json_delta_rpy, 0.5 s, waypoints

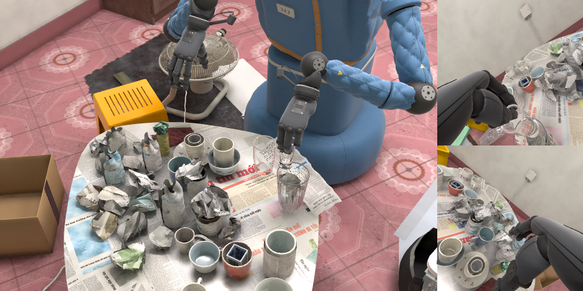R 574 -162 299, 0 0 -100, 100 0 0, 96, tips 17 -13 122, 29 106 123, 6 107 125, -18 107 121. L 646 186 241, 13 1 -99, -98 -14 -14, 0, tips 17 -42 123, 24 -55 124, 6 -53 124, -14 -43 57. Camera 1549 603 1160, -60 -42 -68, -55 83 -3

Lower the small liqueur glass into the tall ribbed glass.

{"right": {"position": {"x": 0.0, "y": 0.1, "z": -0.2}}, "left": {"position": {"x": -12.0, "y": 17.6, "z": -4.5}, "rotation": {"roll": 0.0, "pitch": -0.1, "yaw": -3.4}, "thumb": {"thumb_x": 2.9, "thumb_y": -19.5, "thumb_z": -8.0}, "index": {"index_x": -1.0, "index_y": 10.6, "index_z": -4.1}, "middle": {"middle_x": 0.0, "middle_y": 8.0, "middle_z": -5.0}, "ring": {"ring_x": 0.2, "ring_y": 0.6, "ring_z": 0.5}}}
